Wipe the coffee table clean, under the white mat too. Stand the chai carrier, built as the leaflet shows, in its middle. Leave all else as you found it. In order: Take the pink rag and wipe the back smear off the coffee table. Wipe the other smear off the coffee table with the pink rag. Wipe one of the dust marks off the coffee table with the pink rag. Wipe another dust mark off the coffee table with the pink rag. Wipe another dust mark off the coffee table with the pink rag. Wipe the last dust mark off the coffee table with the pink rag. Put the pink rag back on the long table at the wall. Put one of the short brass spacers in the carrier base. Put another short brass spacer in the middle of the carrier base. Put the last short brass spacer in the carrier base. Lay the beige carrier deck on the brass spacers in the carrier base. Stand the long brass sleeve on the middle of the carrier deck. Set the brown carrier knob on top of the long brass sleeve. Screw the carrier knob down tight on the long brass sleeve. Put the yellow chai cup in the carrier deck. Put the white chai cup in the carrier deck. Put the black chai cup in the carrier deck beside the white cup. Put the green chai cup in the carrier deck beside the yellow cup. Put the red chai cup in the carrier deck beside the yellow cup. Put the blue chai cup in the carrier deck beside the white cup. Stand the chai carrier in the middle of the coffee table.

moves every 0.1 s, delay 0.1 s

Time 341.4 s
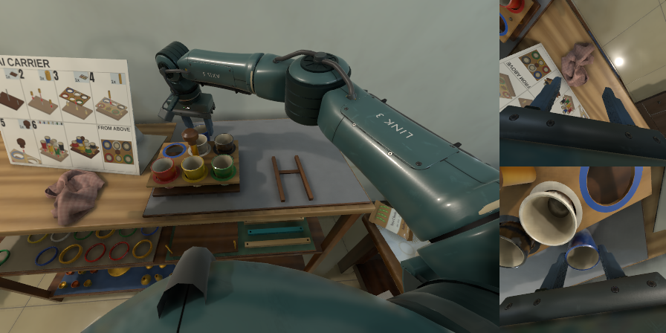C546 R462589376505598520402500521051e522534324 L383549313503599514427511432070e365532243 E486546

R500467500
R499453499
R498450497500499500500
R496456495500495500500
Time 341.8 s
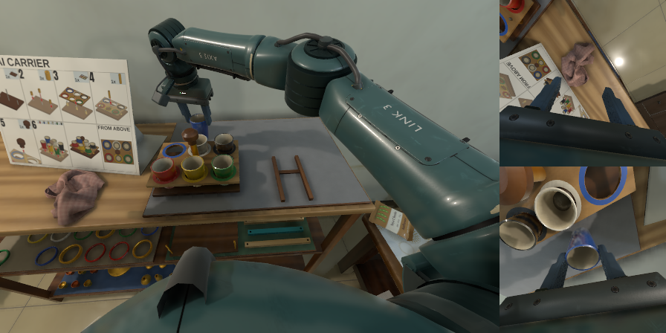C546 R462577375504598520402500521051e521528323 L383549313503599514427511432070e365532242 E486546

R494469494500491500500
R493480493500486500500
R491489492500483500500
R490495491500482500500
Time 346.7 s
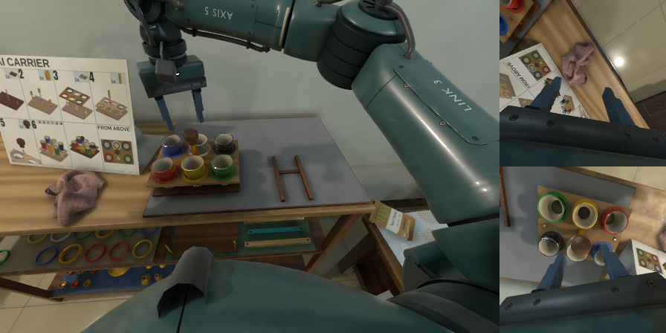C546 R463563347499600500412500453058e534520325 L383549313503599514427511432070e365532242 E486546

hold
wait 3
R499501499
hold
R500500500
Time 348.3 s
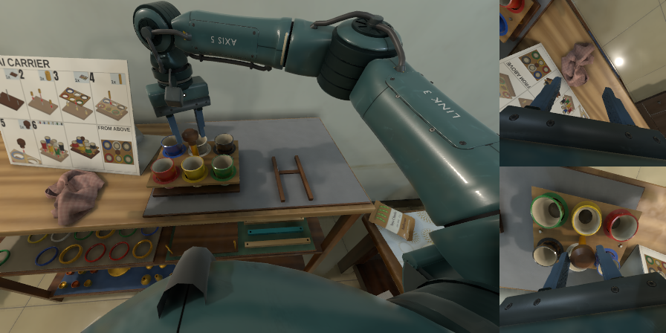C546 R463573346500600500411500454038e535524327 L383550313503599514427511432070e365532242 E486546

R500501500500500500462
hold
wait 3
R500489500
R500477500
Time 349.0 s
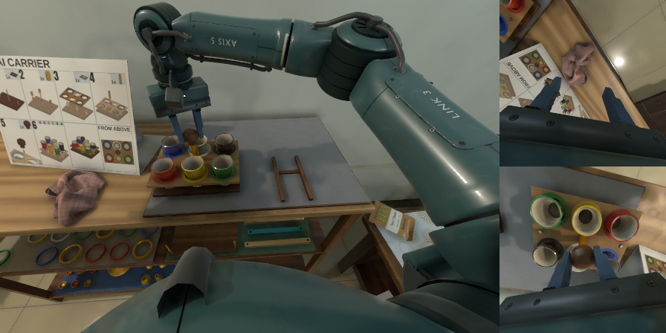C546 R463573346500600500411500454036e535524327 L383550313503599514427511432070e365532242 E486546

R499467500
R500464499
R500476500
hold
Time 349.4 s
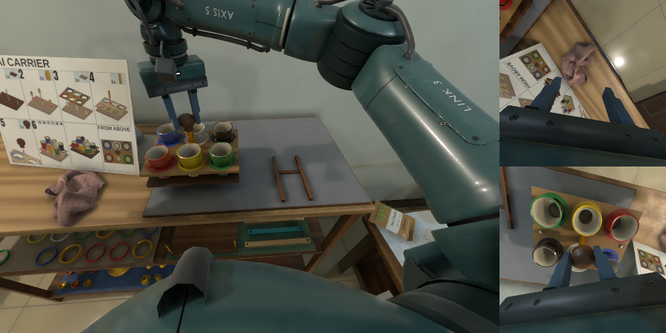C546 R463561346500600500411500454036e534519325 L383550313503599514427511432070e365532242 E486546

R500497499
hold
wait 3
R501495499
hold
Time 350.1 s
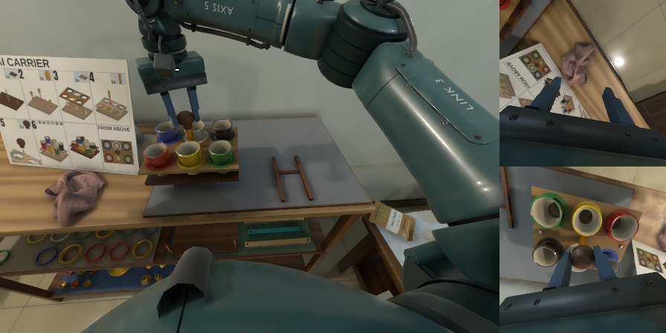C546 R463561346500600500411500454036e534519325 L383550313503599513427511432070e365532242 E486546

hold
hold
B500500498
B501499493
B501497486
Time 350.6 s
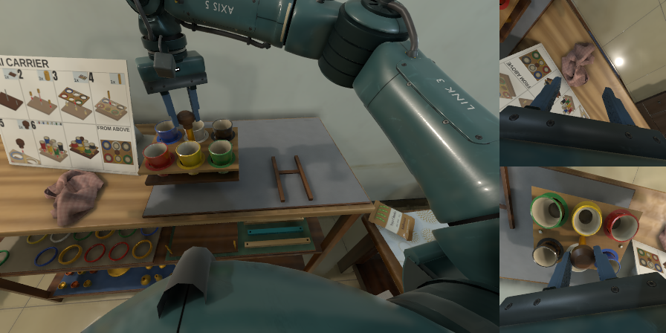C546 R464561346500600500411500454036e534519325 L383550313503599514427512432070e365532242 E486546

B502495478
B503494471
B503493464
R500496500 B504491458
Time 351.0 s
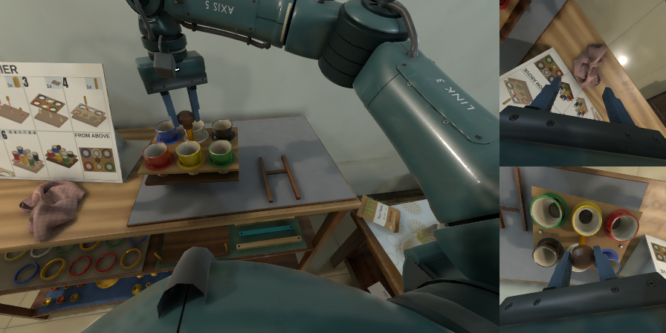C546 R464561346500600500411500454036e532519325 L383550313503599514427511432070e365532240 E486546

B504490452
B505489445
B505488440
B506487435
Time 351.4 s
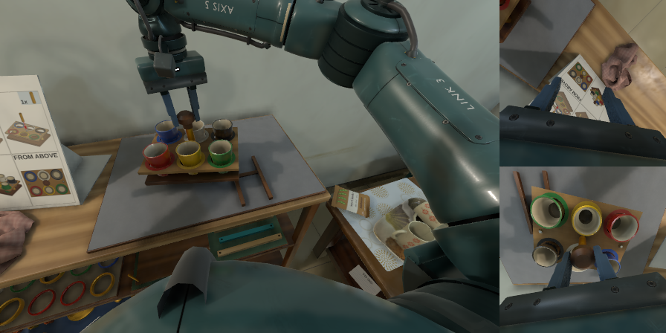C546 R463561346500600500411500454036e531519325 L383550313503599513427511432070e364532239 E486546

B506486432
B506485428
B506484425
B506484421
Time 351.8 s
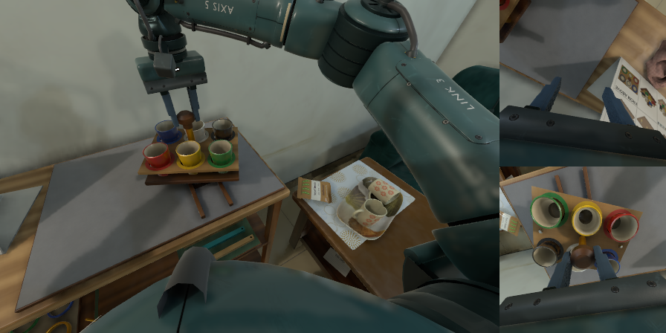C546 R463561346500600500411500454036e530519325 L383550313503599513427511432070e364532238 E486546

B506484421
B507483419
B507483418
B506483419
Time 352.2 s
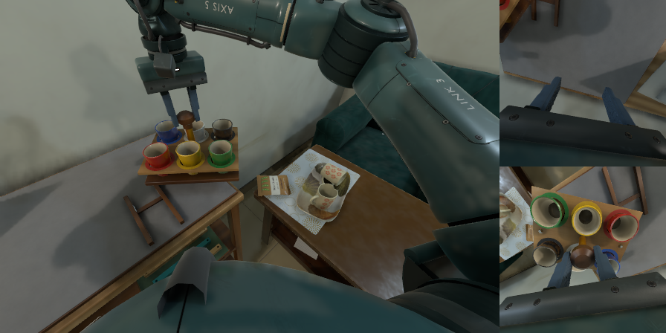C546 R463561346500600500411500454036e530519325 L383550313503599513427511432070e364532237 E486546

B506483419
B506484422
B507485423
B506485426
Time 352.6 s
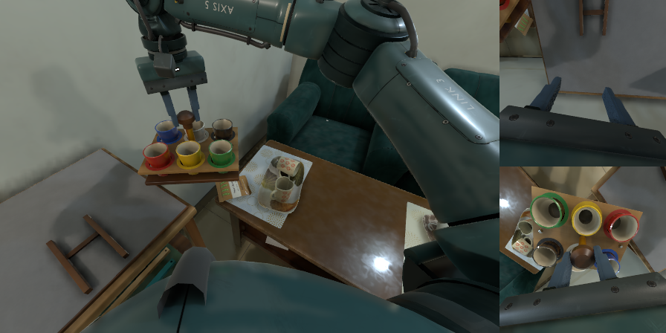C546 R463561346500600500411500454036e530519325 L383550313503599513427511432070e364532238 E486546

B506485430
B506486434
B505488439
B504489444
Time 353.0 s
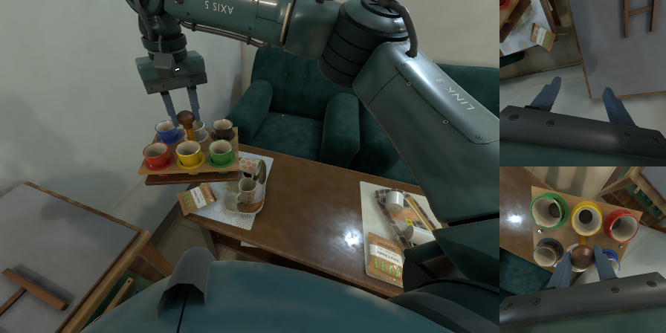C546 R463561346500600500411500454036e531519325 L383550313503599513427511432070e364532238 E486546

B504490450
B504491455
B504492462
B503494469
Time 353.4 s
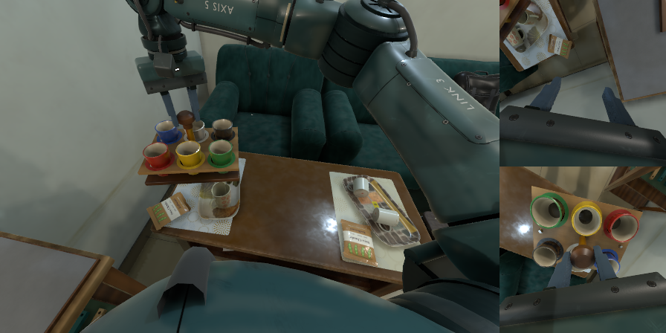C546 R463561346500600500411500454036e532519325 L383550313503599513427511432070e365532240 E486546

B502495476
B501497483
B501498491
hold
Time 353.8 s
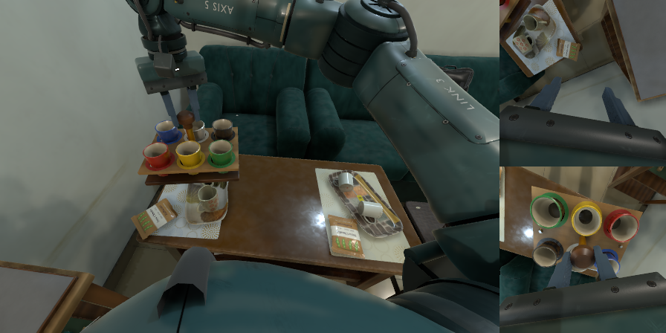C546 R463561346500600500411500454036e534519325 L383550313503599513427511432070e365532242 E486546

hold
hold
hold
hold
R508505504
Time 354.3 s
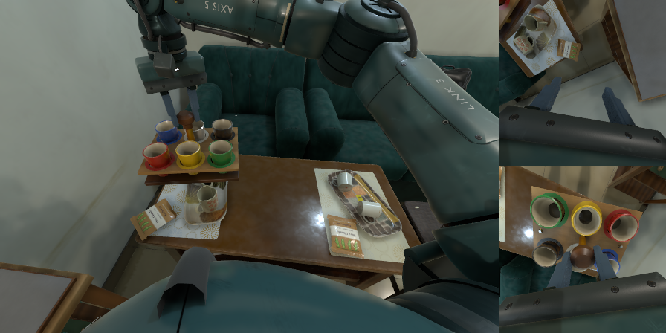C546 R463561346500600500411500454036e534519325 L383550313503599513427511432070e365532242 E486546

R518515508500501500500
R527524513500503500500
R531528515500503500500
R532531515500502499500
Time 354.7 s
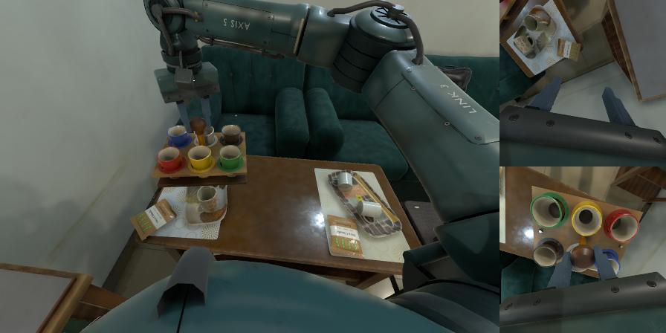C546 R470568350499600500411499455036e541523327 L383550313503599514427511432070e365532242 E486546

R532531516500502499500
R533531516500503500500
R534531516500503500500
R533531516500503500500
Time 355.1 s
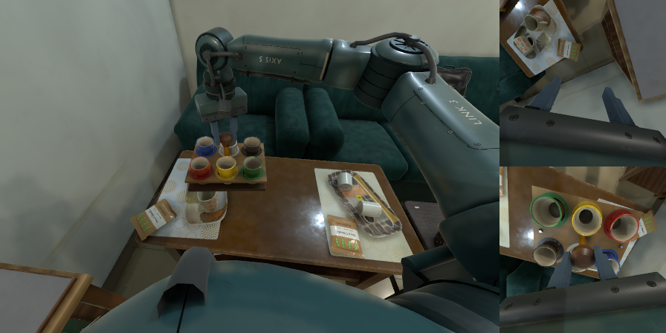C546 R487586357499600500409500459036e558533330 L383550313503599513427511432070e365532242 E486546

R532531516500503500500
R533532516
R533531516500502499500
R533531516500503499500
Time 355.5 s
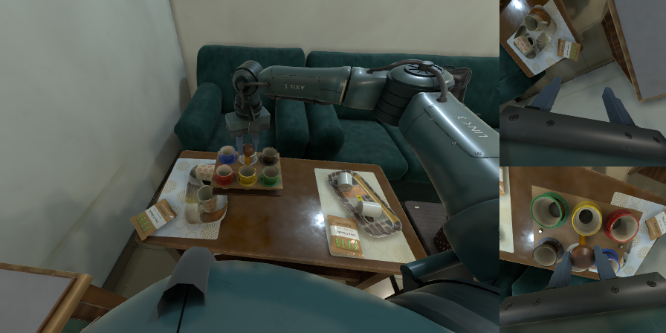C546 R499601364499600500408499462036e565539329 L383550313503599513427511432070e365532242 E486546

R533531516500503500500
R533532516500503500500
R532531516500503499500
R531531515500503499500
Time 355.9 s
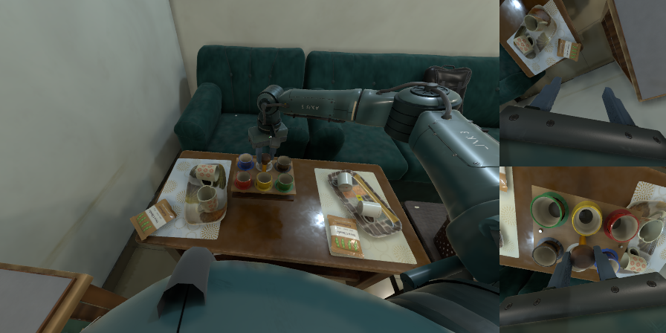C546 R514617371499600500406499466036e573547327 L383550313503599513427511432070e365532242 E486546

R528532513500503500500
R519534509e498516499
R510533505e493515500
R502528501e492513500
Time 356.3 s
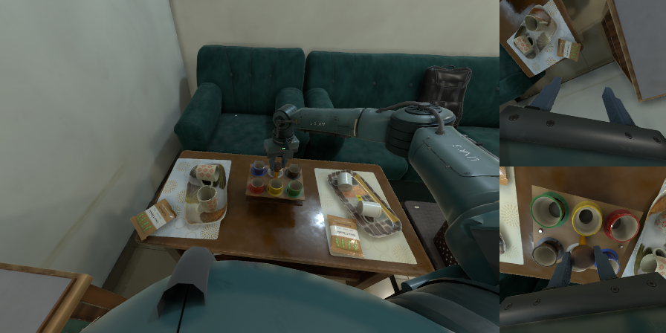C546 R526634377499600499405499469036e575555325 L383550313503599514427511432070e365532242 E486546

R499522500e492511500
R499514499e494509500
R500508499e495506501
R499504500e496503501
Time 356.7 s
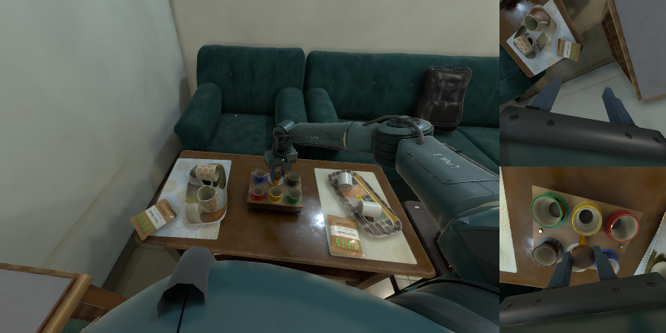C546 R527646377500600499405499469036e571561325 L383550313503599513427511432070e365532242 E486546

R500504500e497503501
R500505499e497504501
R500504499e497504501
R500501500e497503501
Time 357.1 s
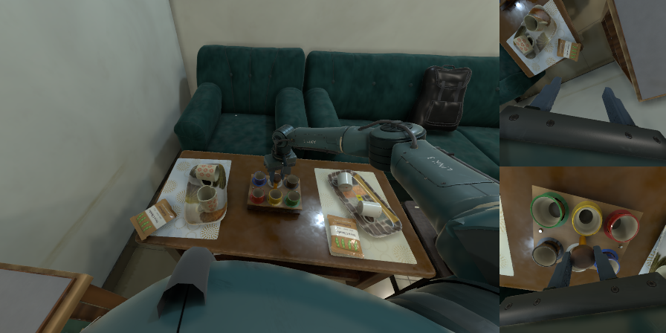C546 R527650377500600500405500469036e569563325 L383550313503599513427511432070e365532242 E486546

Re500500500
hold
hold
R500504500500500500516
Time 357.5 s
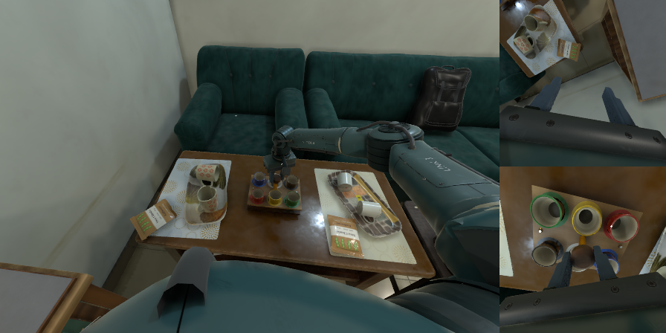C546 R527650377500600500405499469036e569563325 L383550313503599514427511432070e365532242 E486546

hold
hold
hold
R501499499500500500518
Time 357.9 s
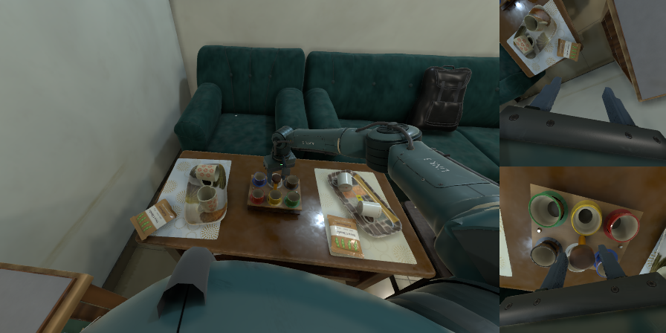C546 R527651378499600500405499469052e569564325 L383550313503599514427511432070e365532242 E486546

R501488499
R501474499
R500462498
R501456495
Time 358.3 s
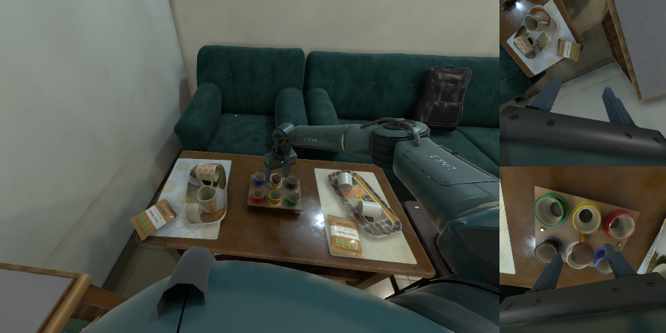C546 R527643377499600500405499469070e573558326 L383550313503599514427511432070e365532242 E486546

R502457486
R504460478
R505463473
R504466472
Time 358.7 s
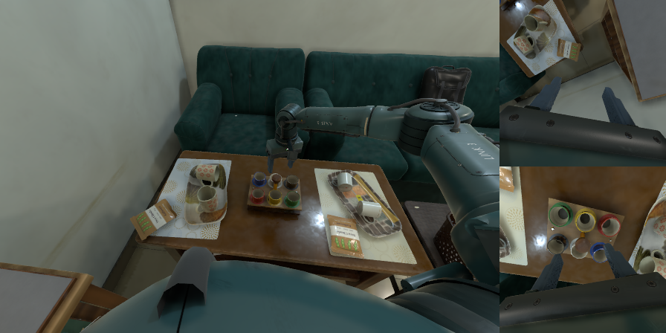C546 R528627371500600500405500469070e581550324 L383550313503599514427511432070e365532242 E486546

R503473476
R503480481
R502489489
hold
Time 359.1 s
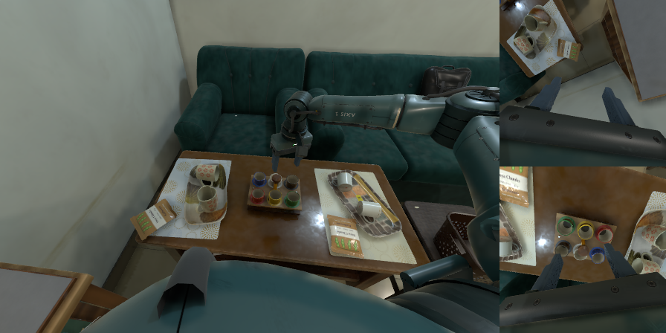C546 R529614361500600500405500469070e590544320 L383550313503599514427511432070e365532242 E486546

hold
hold
hold
hold
hold
